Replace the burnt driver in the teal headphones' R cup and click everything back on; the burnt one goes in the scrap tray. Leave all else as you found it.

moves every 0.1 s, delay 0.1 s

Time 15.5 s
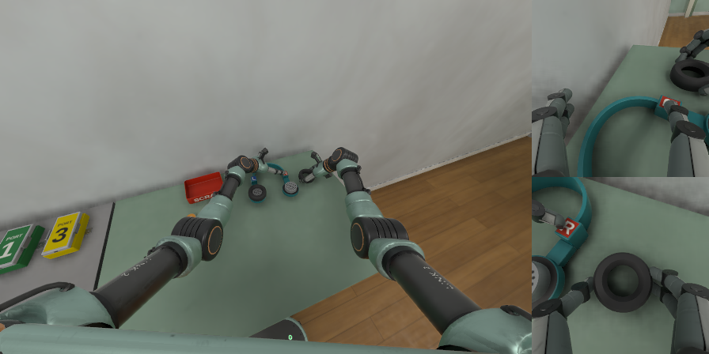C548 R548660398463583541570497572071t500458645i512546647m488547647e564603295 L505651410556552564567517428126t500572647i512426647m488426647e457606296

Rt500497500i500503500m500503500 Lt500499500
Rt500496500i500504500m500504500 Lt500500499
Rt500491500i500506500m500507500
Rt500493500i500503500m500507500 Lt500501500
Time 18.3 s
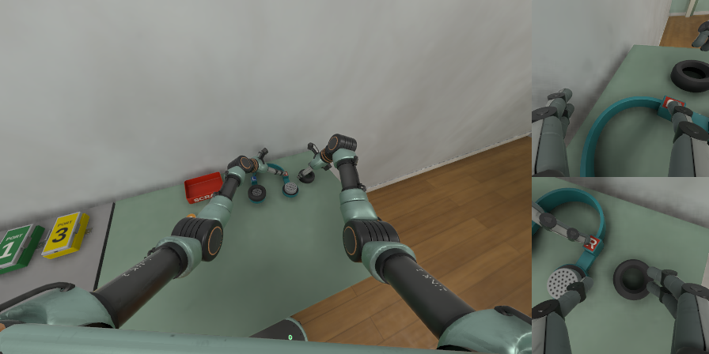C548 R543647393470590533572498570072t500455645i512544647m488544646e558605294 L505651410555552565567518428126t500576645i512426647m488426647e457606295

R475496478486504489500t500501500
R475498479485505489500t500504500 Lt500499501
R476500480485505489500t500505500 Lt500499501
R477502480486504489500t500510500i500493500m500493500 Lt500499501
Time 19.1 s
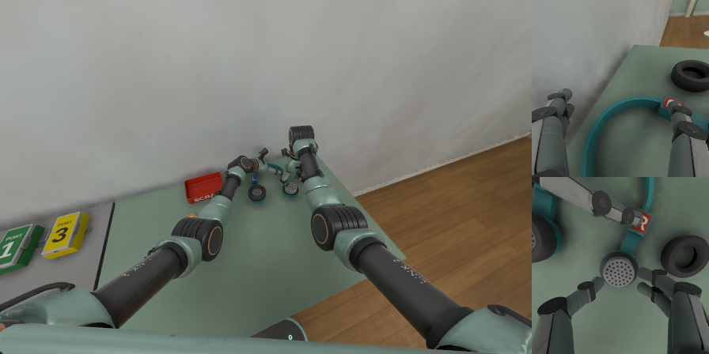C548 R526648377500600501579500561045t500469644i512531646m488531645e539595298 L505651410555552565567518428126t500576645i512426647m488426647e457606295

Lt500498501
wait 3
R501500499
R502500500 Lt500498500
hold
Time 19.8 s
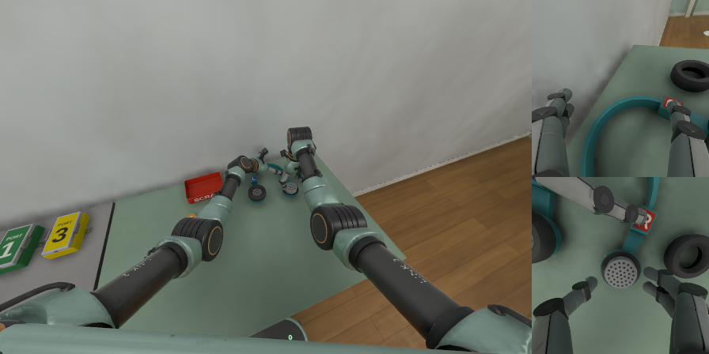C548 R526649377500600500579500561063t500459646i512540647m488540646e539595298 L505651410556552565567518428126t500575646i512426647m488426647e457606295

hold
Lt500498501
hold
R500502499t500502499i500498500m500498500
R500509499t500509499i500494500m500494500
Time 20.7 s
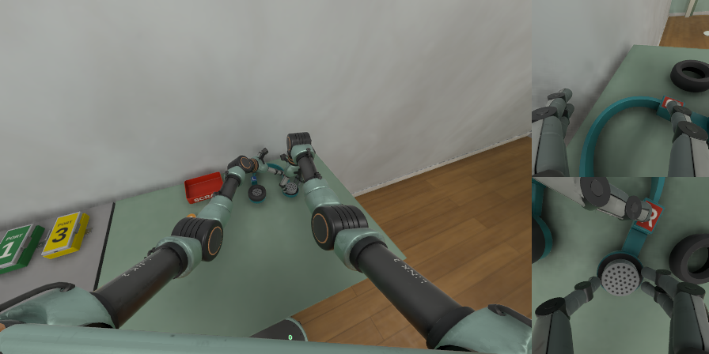C548 R526655377500600500579500561057t500463645i512537647m488537646e539595298 L505651410556552565567518428126t500575645i512426647m488426647e457606295

Lt500498501
hold
Rt500505500i500495500m500495500
hold
Rt500505500i500495500m500495500
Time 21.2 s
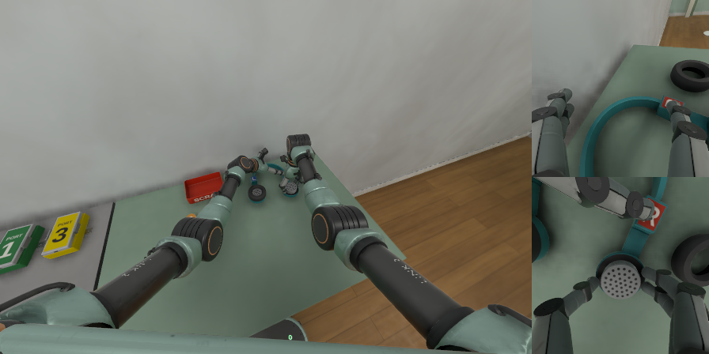C548 R526656377500600500579500561057t500462645i512537647m488537646e539596298 L505651410556552565567518428126t500575646i512426647m488426647e457606295

Rt500505500i500495500m500495500
Rt500501500i500499500m500495500
Rt500504499i500497499m500497499
Rt500518495i500486497m500487497
Rt500531489i500476493m500478493
Rt500535486i500472492m500473492
Lt500499500
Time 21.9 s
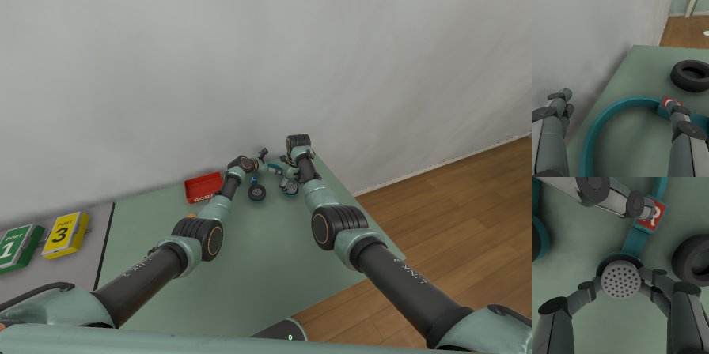C548 R526656377500600500579500561045t500469645i512531646m488530646e539596298 L505651410556552565567518428126t500575646i512426647m488426647e457606295

Rt500535486i500472491m500473492
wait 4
Lt500498501
hold
hold
L500509498t500498501
R501498499 L500515498
R501496499499500500500 L500520497t500497501
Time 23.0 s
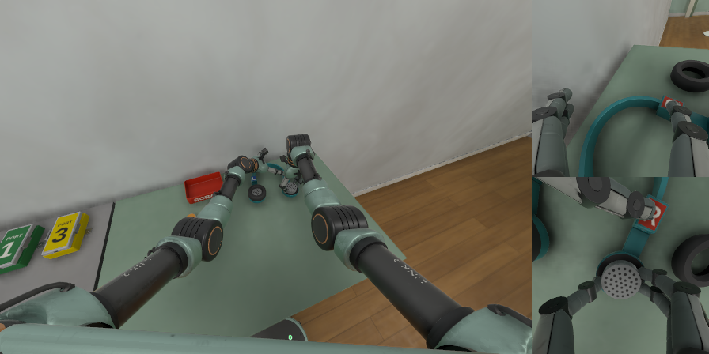C548 R526656377500600500579500561045t500469645i512531646m488530646e539596298 L505651411556552565567518428126t500575645i512426647m488426647e457606296

R500494499 L500524496
R501494500 L500524496t500496502
R501494502500500500500 Lt500496502
R501494502
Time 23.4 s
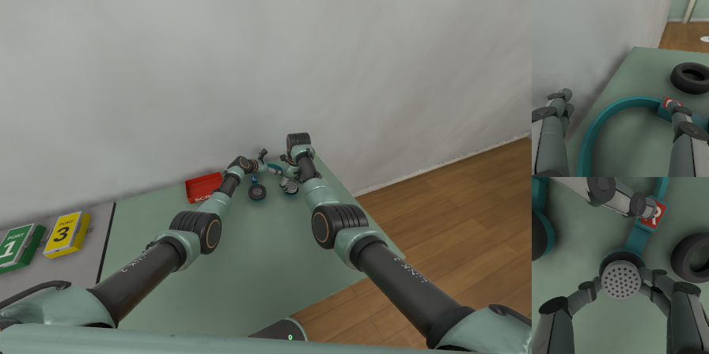C547 R526654377500600500579500561045t500469645i512531646m488530646e540595300 L506652412558550564568514428126t500575645i512426647m488426647e457603300

R500494501 Lt500495502
hold
R501499501
hold
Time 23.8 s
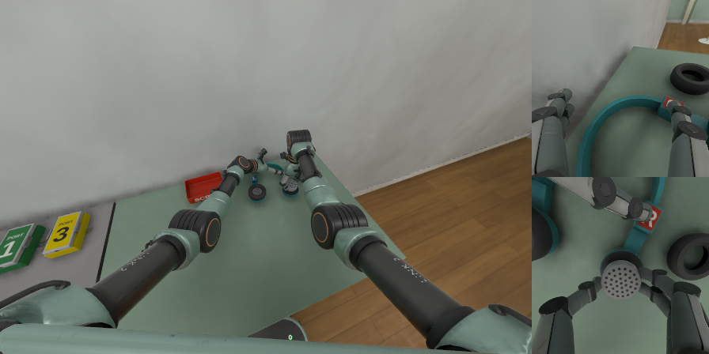C547 R526651377500600500579500561045t500469645i512531646m488530646e539595300 L506652412558551564568512428126t500576645i512426647m488426647e456602300

hold
hold
hold
R501502502
R501502503
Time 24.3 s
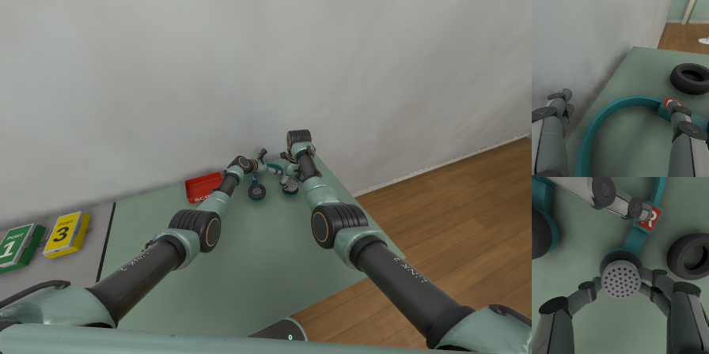C547 R526651378500600500579500561045t500469645i512531646m488530646e539595300 L506652412558551564568512428126t500576645i512426647m488426647e456602300

hold
hold
hold
hold
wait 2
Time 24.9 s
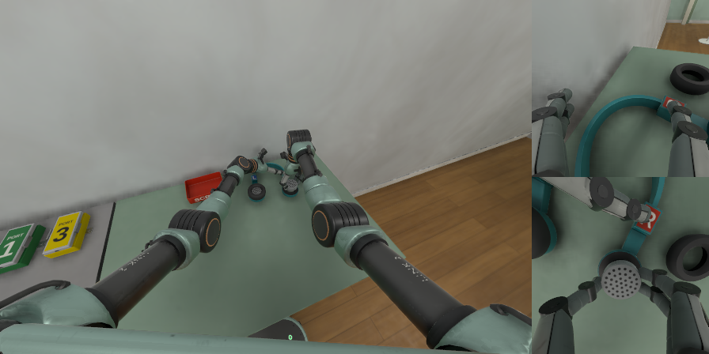C547 R526651378500600500579500561045t500469645i512531646m488530646e540594300 L506652412558551564568512428126t500576645i512426647m488426647e456602300

hold
hold
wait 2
R503492499
R507485496
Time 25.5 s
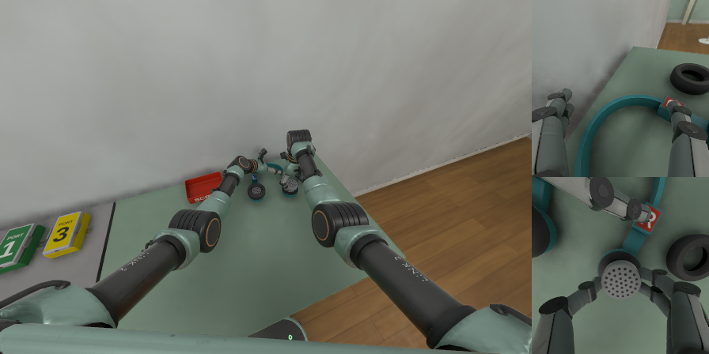C547 R526651378500600500579500561045t500469645i512531646m488530646e540594300 L506652412558551564568512428126t500576645i512426647m488426647e456602300

R520487488
R533494480
R539504475 L500517495t500494502
R537511476 L500514495
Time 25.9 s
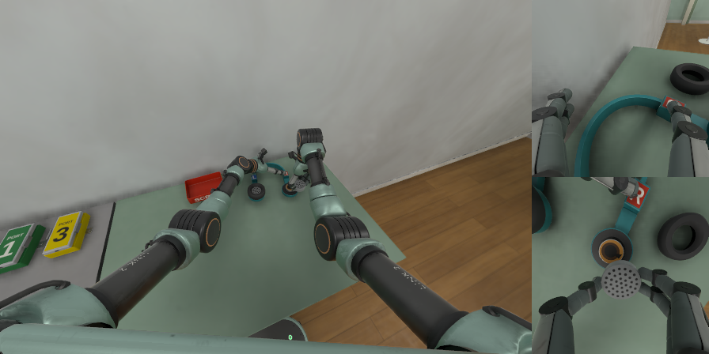C547 R535647372500600500579500561045t500469645i512531646m488530646e542602296 L506652412558551564568512428126t500576645i512426647m488426647e456602300

R527521483 L500510496t500495502
R514526491 L499507496
R505526496 L499504497
R501521498 L499502497
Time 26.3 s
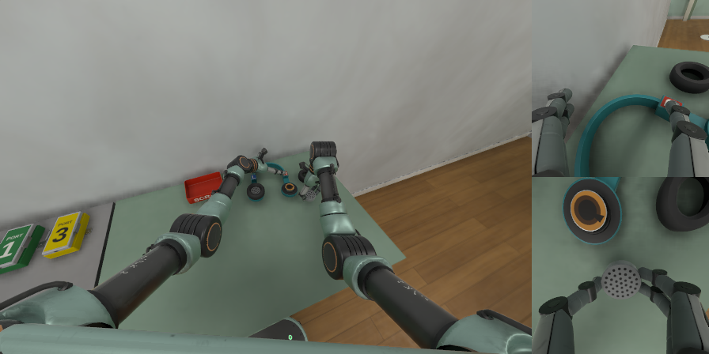C547 R544655365500600500579500561045t500469645i512531646m488530646e546611287 L505652411557552564568515428126t500573646i512426647m488426647e456604297

R500514500 Lt500497501
R500510499t500526491i500478494m500479494 L500503497
Rt500509498i500492499m500493499 Lt500498501
Rt500499500i500501500m500501500
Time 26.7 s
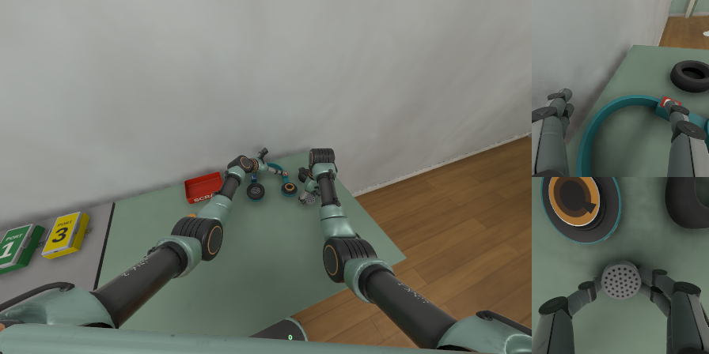C548 R545661364500600500579500561045t500469645i512531646m488530646e547612286 L505651410556552565567517428126t500572647i512426647m488426647e457606296

R499500500t500498500i500502500m500502500 Lt500499500
Rt500497500i500503500m500503500
Rt500497500i500504500m500504500 Lt500501500
Rt500495500i500505500m500505500 Lt500501500
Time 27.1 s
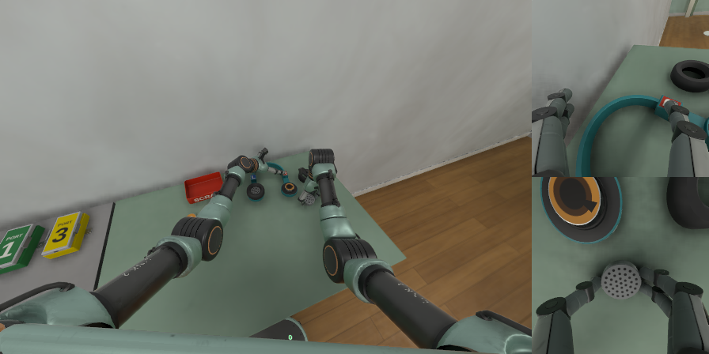C548 R544661364500600500579500561051t500465645i512534646m488533646e547613285 L505651410555552565567518428126t500572647i512426647m488426647e457606296

hold
Ri500504500
Lt500501499
Ri500501500
Lt500502499
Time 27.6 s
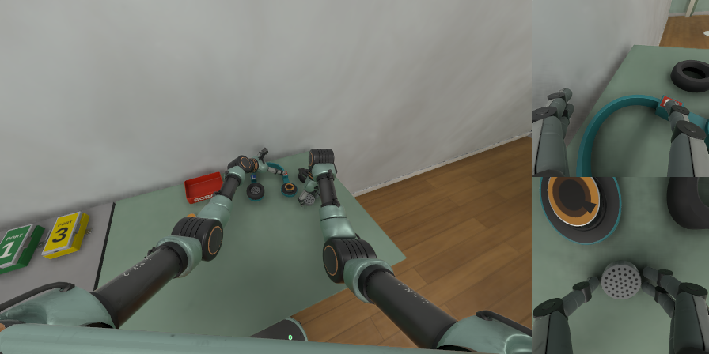C548 R544661364500600500579500561060t500461645i512539646m488538646e547613285 L505651411555552565567518428126t500573646i512426647m488426647e457606296

Ri500499500
hold
hold
hold
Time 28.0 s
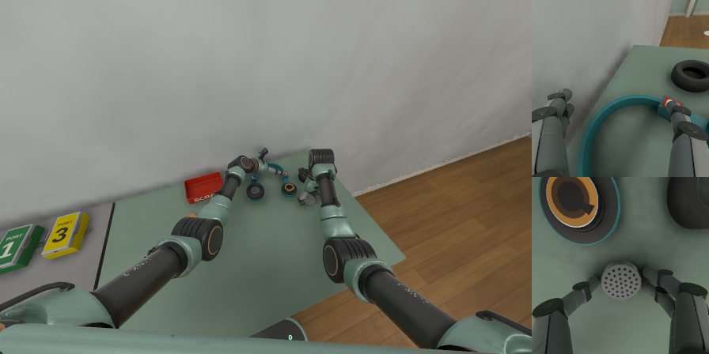C548 R544661364500600500579500561060t500461645i512539646m488538646e547613285 L505651411555552565567518428126t500574646i512426647m488426647e457606296

hold
R500499498 Lt500499500
hold
hold
Lt500499501
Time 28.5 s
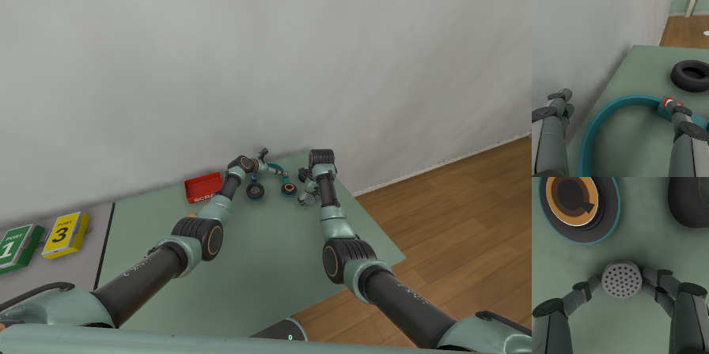C548 R544661364500600500579500561060t500461645i512539646m488538646e547613285 L505651410555552565567518428126t500574645i512426647m488426647e457606296

Lt500499501
R500497500 Lt500498501
R500491499
R499482500
R496472502
R491466506500501500500t500504500i500496500m500496500
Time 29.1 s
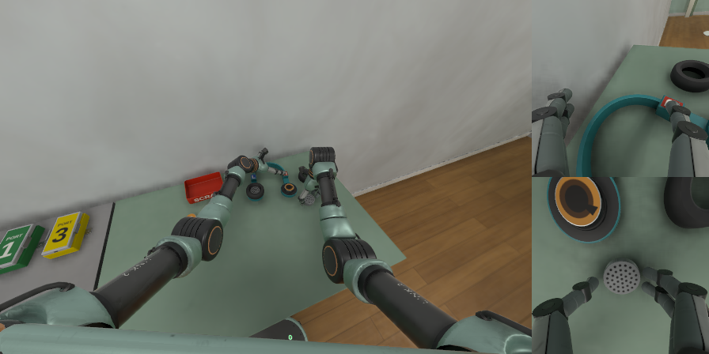C548 R544658364500600500579500561060t500461645i512539646m488538646e547612286 L505651410556552565567518428126t500574646i512426647m488426647e457606296

R479473514500503500500i500495500 L499504498
R467484522500505500500i500498500m500498500
R463492525500505500500t500514498i500490499m500490499
R466497523500505500500t500504500i500496500m500496500
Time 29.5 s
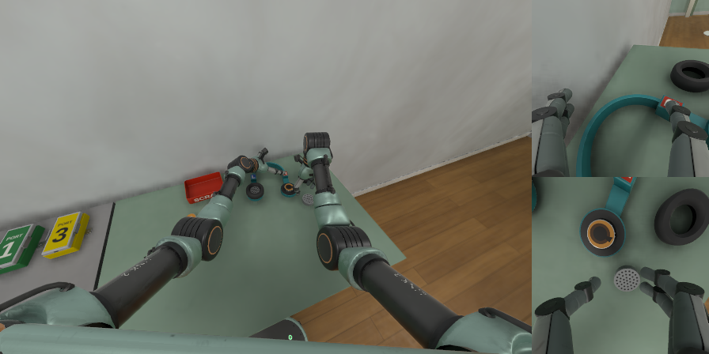C548 R536647370500600500581500558053t500464645i512535646m488535646e542605292 L505651411555552565567518428126t500573646i512426647m488426647e457606296

R477505515t500512497i500489498m500489498
R488509507t500494501i500503500m500504500
R496508502i500504501m500505501
R499502500501501501500
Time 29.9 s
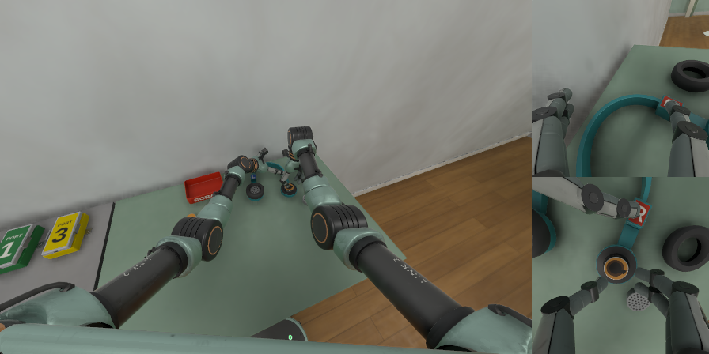C548 R526649376500600499584500555036t500474644i512527645m488527645e539595298 L505651410556552565567518428126t500573646i512426647m488426647e457606295

hold
R501499499500500500500
hold
hold
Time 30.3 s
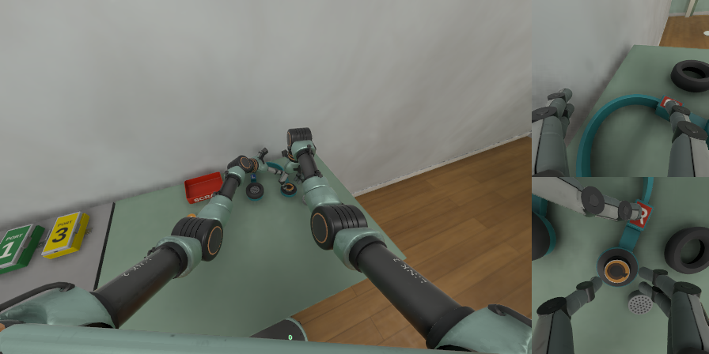C548 R526649377500600500584500554050t500466645i512533647m488533647e539595298 L505651410555552565567518428126t500573646i512426647m488426647e457606296

R498501500500504500500
R496502500500507500500
R495506500500506500500
R496510499500504500500i500499500m500499500
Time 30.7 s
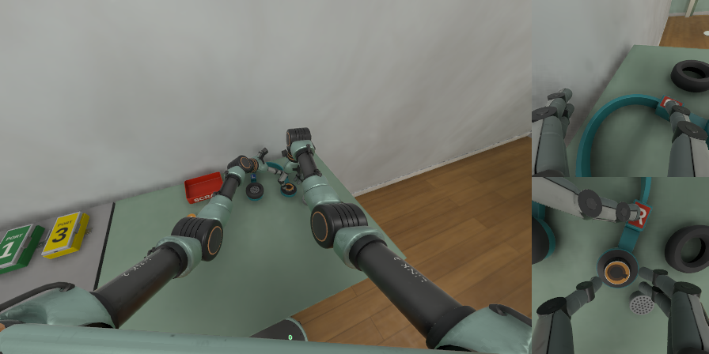C548 R525650377500600500587500550050t500466645i512533647m488533647e539594299 L505651410555552565567518428126t500573646i512426647m488426647e457606296

R498512499t500505499i500495499m500495499
R499511499t500502500i500498500m500498500
R500507499t500507499i500494499m500494499
Rt500499501i500501500m500501500
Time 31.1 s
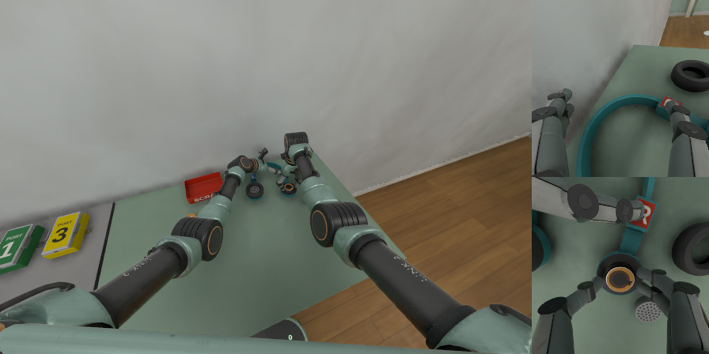C548 R524655377500600499588500547045t500469645i512530646m488530646e539593299 L505651410555552565567518428126t500573646i512426647m488426647e457606296

Rm500501500
Rt500502501i500497501m500497501 Lt500500501
Rt500505500i500496500
Ri500495500m500495500 Lt500501500
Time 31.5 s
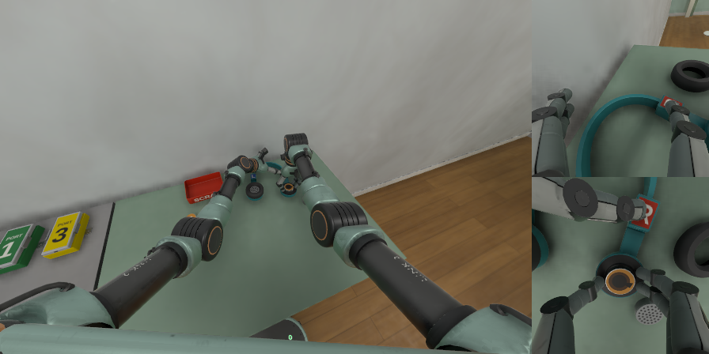C548 R523655377500600500588500547041t500470646i512528647m488529647e539593299 L505651410555552565567518428126t500573647i512426647m488426647e457606296

Rt500501500i500495500m500494500
Ri500495500m500494500 Lt500501499
Ri500495500m500498500 Lt500501499
Rt500502499i500499499 Lt500501499
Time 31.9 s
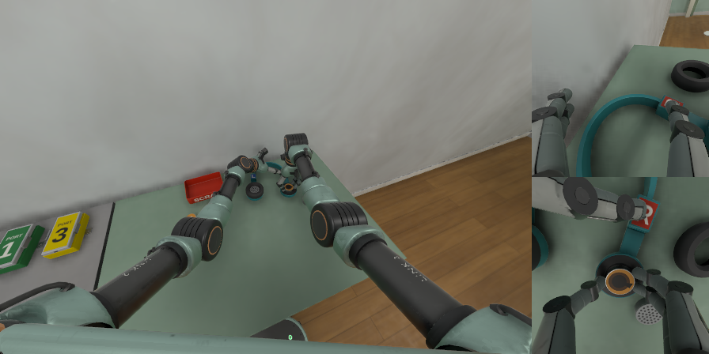C548 R524655377500600500588500547035t500471646i512524647m488524647e539593299 L505651410555552565567518428126t500574646i512426647m488426647e457606296

Rt500516496i500491497m500490497 Lt500502499
Rt500528489i500481493m500480492
Rt500536483i500474490m500473489
Lt500502499
Rt500533484i500473489m500472488
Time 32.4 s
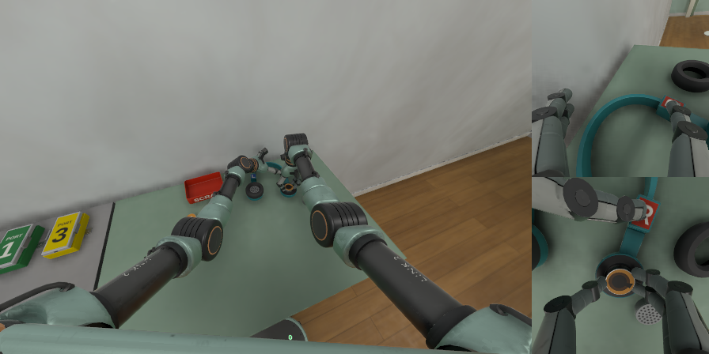C548 R523655377500600500588500547031t500475645i512523646m488523647e539594299 L505651411555552565567518428126t500574646i512426647m488426647e457606296

Rt500532485
Ri500472488m500471488
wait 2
R501497499
R501494499
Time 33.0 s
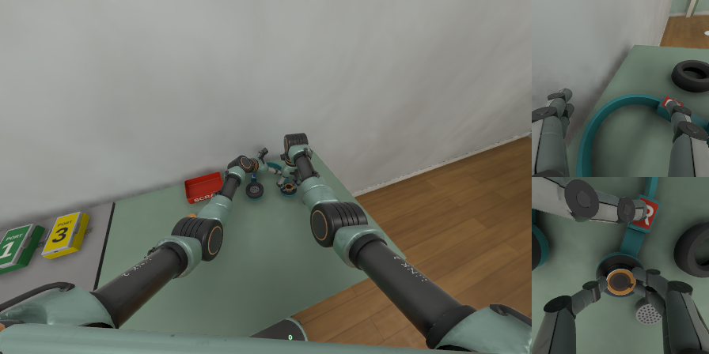C548 R523655377500600500588500547031t500475644i512523647m488523647e539593299 L505651411555552565567518428126t500575646i512426647m488426647e457606296

R501492500 Lt500501500
R500491500
R500495498
R500497498
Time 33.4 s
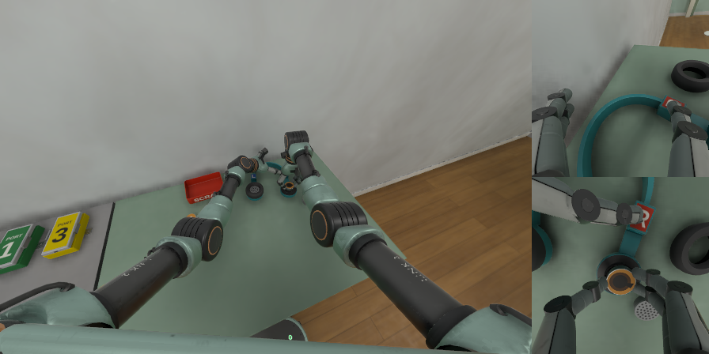C548 R524653377500600500588500547031t500475644i512523646m488523647e538593299 L505651410555552565567518428126t500575645i512426647m488426647e457606295

Lt500499500
Lt500499500
R500498499 L500502497
R502491500 L500494497
R506483502501502500500 L499485496
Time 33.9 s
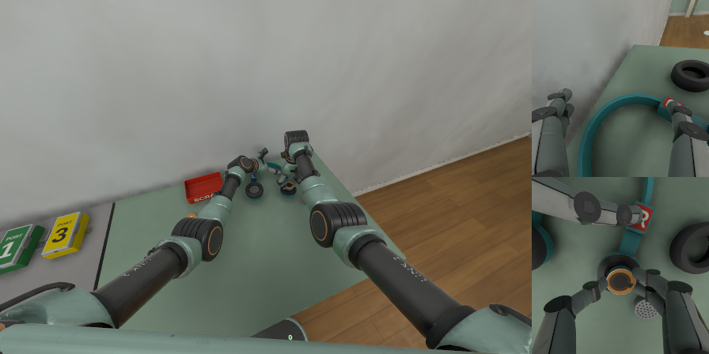C548 R524652377500600499588500547031t500475644i512523646m488523647e538594299 L505651410555553565567518428126t500575645i512426647m488426647e457606295

R516482505503508501500 L491474490500498502500
R526485508505513501500 L480471481498497501500
R533489511506516502500 L469477472496495501500
R536492514506518502500 L461486468495493501500
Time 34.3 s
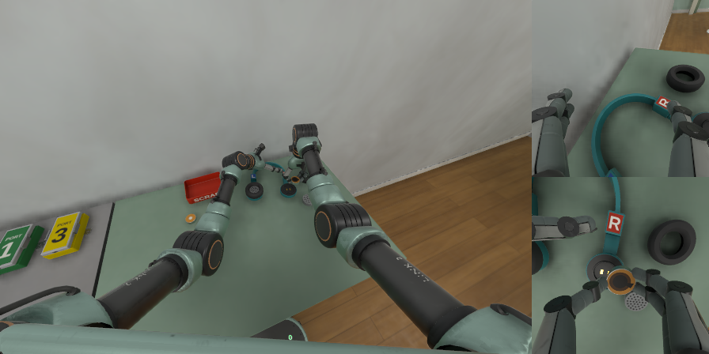C548 R531646380499600505594499535031t500475644i512523646m488523647e541595299 L499641405552555565569518430126t500575645i512426647m488426647e457612289

R536495514506518502500 L459492466494493500500
R536496515506517502500 L459492465494493500500
R536497514506517502500 L459491463494493501500
R535497514506517501500 L462490462494493501500
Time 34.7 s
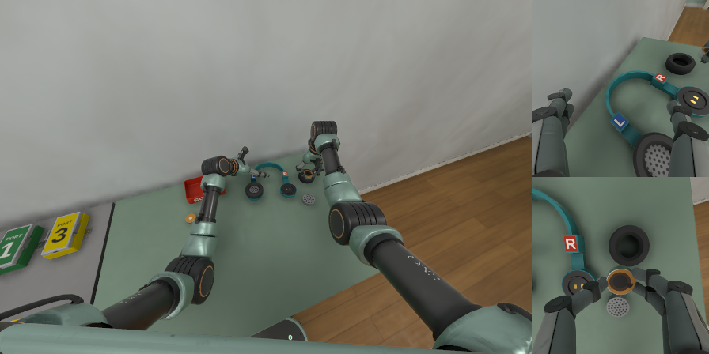C548 R546644387498599513599501510031t500475644i512523646m488523647e550595300 L482638390545561566576513436126t500575645i512426647m488426647e452622276

R535498514506517501500 L464490461493493500500
R535498514507517501500 L464490459492492500500
R529499511506514502500 L465490458492491501500
R520500507504510501500 L468490458492491501500
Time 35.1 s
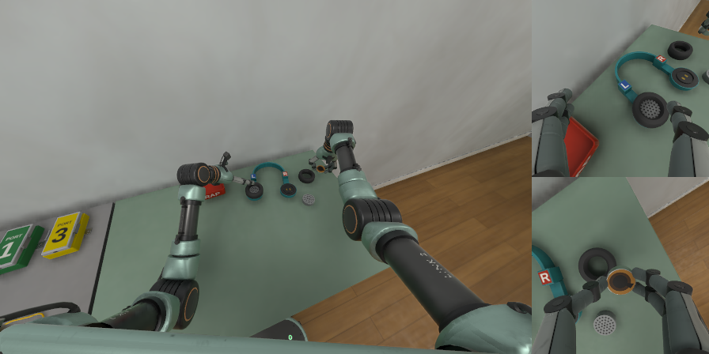C548 R561644394500598522599503486031t500475644i512523646m488523647e558594301 L467634374537567564583507444126t500575645i512426647m488426647e444628266

R511499504502506500500 L468490457492491501500
R503499500501502500500 L469490458492492501500
L469490459493492501500
L471491461493493500500
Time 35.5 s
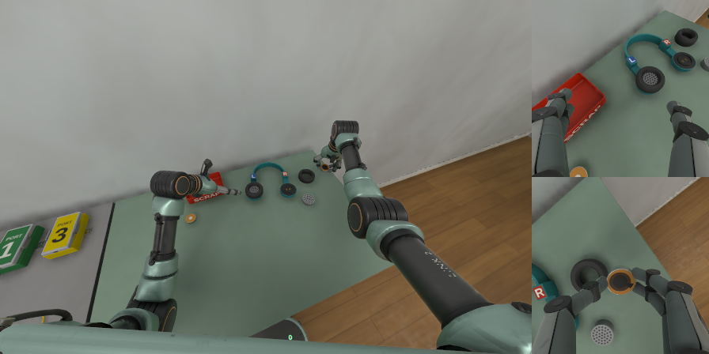C548 R565644396501597524598504479031t500475644i512523646m488523647e561593302 L454630357528574561589503454126t500575645i512426647m488426647e432631256

L478493469494494500500
L486495479496496500500
L493497489
hold
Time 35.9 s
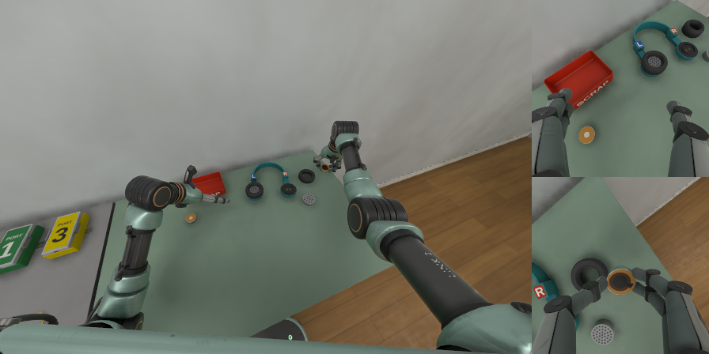C548 R565644396501597524598504479031t500475644i512523646m488523647e561593302 L446628345524578558592501461126t500575645i512426647m488426647e416629250

hold
hold
Rt500531486m500471487
hold
R500498498
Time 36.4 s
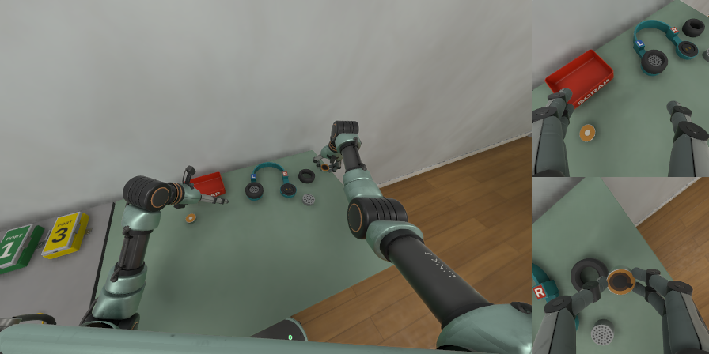C548 R565644396501597524598504479031t500475644i512523646m488523647e561593302 L445628345524578557592500461126t500575645i512426647m488426647e414628249

hold
hold
hold
B500500503
B499499510
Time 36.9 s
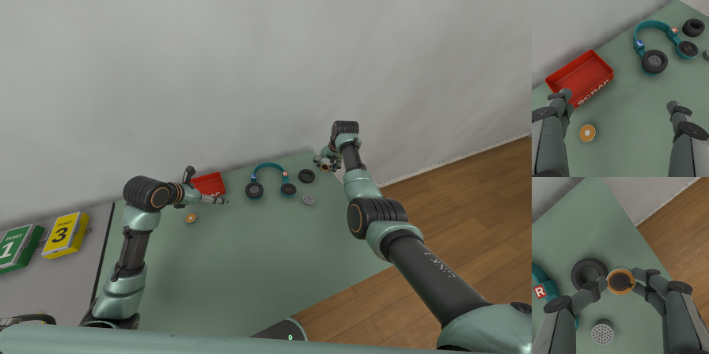C548 R565644396501597524598504479031t500475644i512523646m488523646e561593302 L445628345524578557592500461126t500575645i512426647m488426647e414628249

B497498521
B495497533
B494496544
B493494554
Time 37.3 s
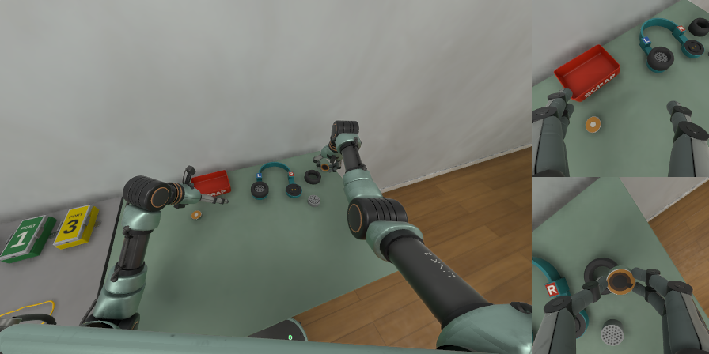C548 R565644396501597524598504479031t500475644i512523646m488523646e561593301 L445628345524578557592500461126t500575645i512426647m488426647e414628249

B492493563
B491493570
B491493576
B491492580
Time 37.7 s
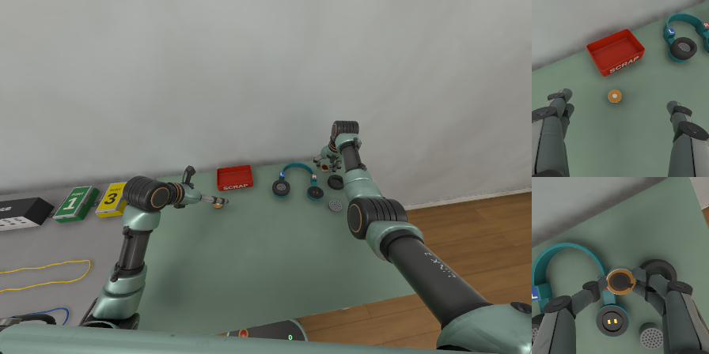C548 R565644396501597524598504479031t500475644i512523646m488523646e561593302 L445628345524578557592500461126t500575645i512426647m488426647e414628249

B490492580
B490492582
B490492579
B490492578
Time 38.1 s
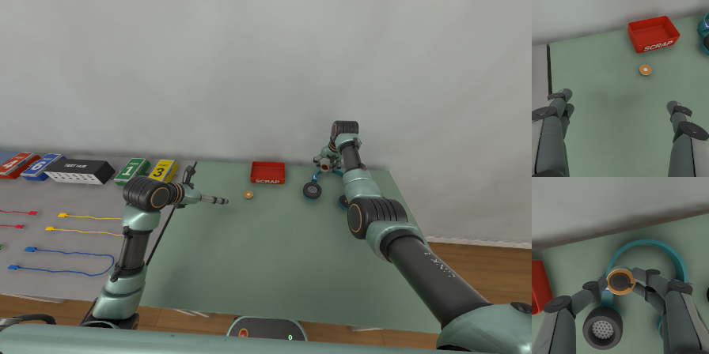C548 R565644396501597524598504479031t500475644i512523646m488523646e561593302 L446628345524578557592500461126t500575645i512426647m488426647e414628249

B491493571
B492494564
B493494557
B494495547
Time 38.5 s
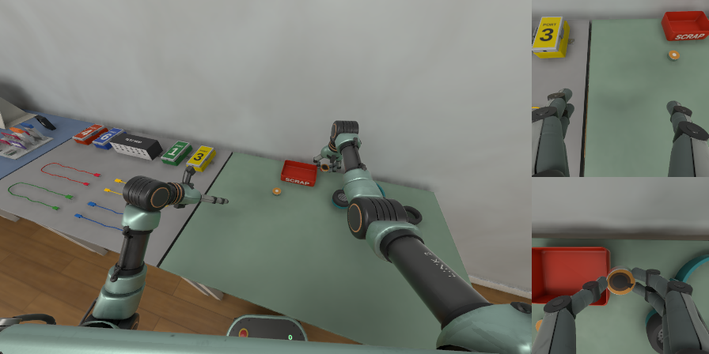C548 R565644396501597524598504479031t500475644i512523646m488523646e561593302 L446628345524578557592500461126t500575645i512426647m488426647e414628250

B496496537
B497498525
B498499514
hold
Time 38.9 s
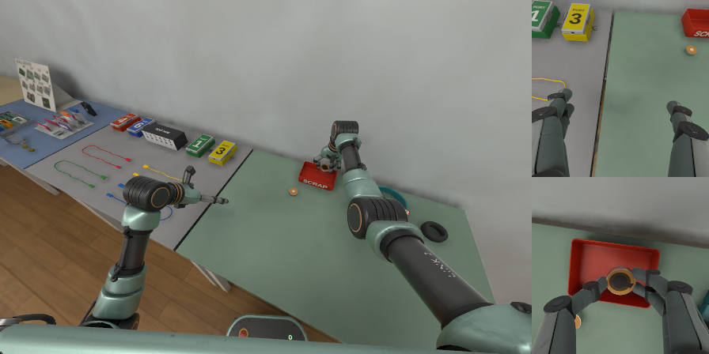C548 R565644396501597524598504479031t500475644i512523646m488523646e561593302 L446628345524578557592500461126t500575645i512426647m488426647e414628250

hold
hold
hold
hold
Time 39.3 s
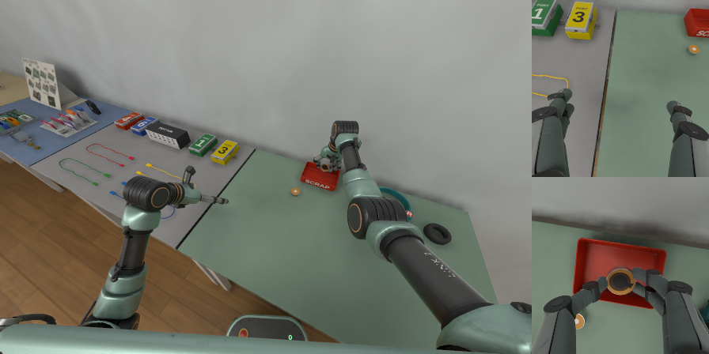C548 R565644396501597524598504479031t500475644i512523646m488523646e561593302 L445628345524578557592500461126t500575645i512426647m488426647e414628249

R498506500
R495515502
R495522503500499500500
R496525502
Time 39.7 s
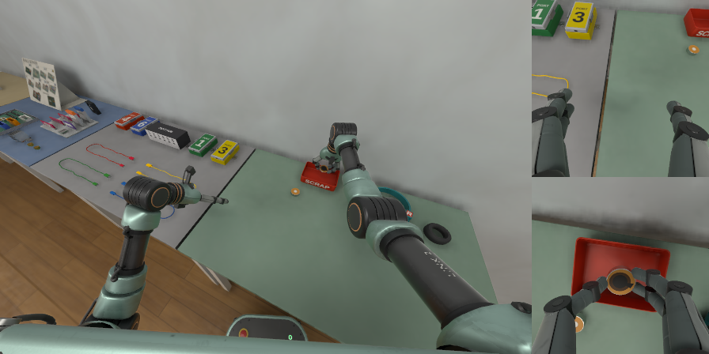C548 R564647397501597524598504479031t500475644i512523646m488523646e560592303 L445628345524578557592500461126t500575645i512426647m488426647e414628250

R498523500
R499517499
R501511499
R501508498t500524491i500478492m500478491
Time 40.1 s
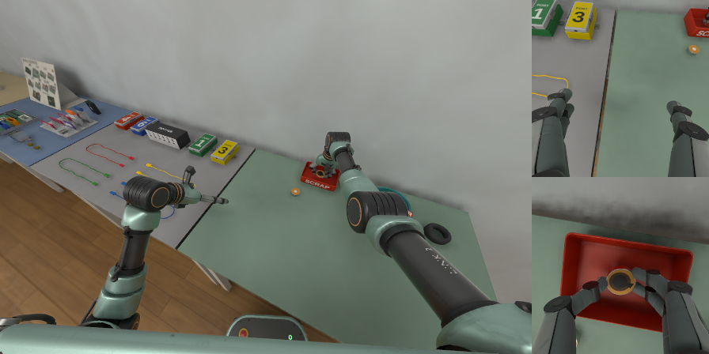C548 R563656397501597524598504480031t500475644i512523646m488523646e560589304 L446628345524578557592500461126t500575645i512426647m488426647e414628249

Rt500508498i500492498m500492498
R500500498t500499500i500501500m500501500
Rt500498500i500502500m500502500
Rt500498500i500504500m500503500
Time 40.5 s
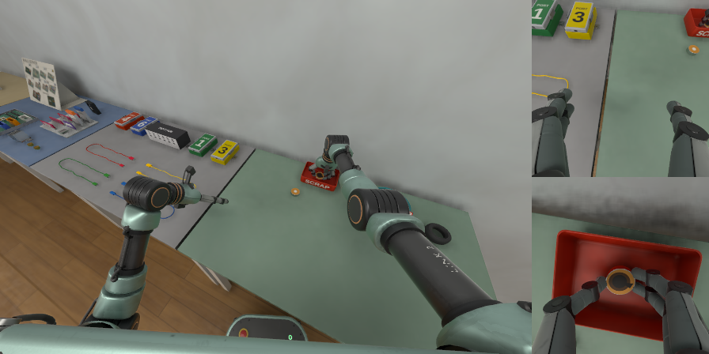C548 R563659398501597524598504480033t500473645i512523646m488524647e560588305 L446628345524578557592500461126t500575645i512426647m488426647e414628249

Rt500497500i500504500m500504500
Rt500495500i500506500m500507500
Rt500496500m500505500
Rt500498500
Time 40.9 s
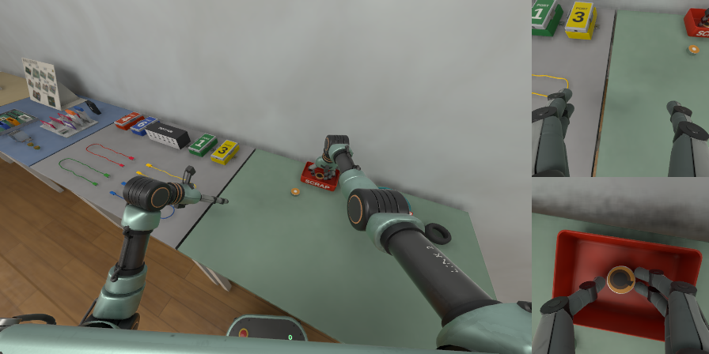C548 R563659398501597524598504480042t500470645i512528647m488528647e560588305 L445628345524578557592500461126t500575645i512426647m488426647e414628249

hold
hold
hold
R500490498t500500501
R500479498
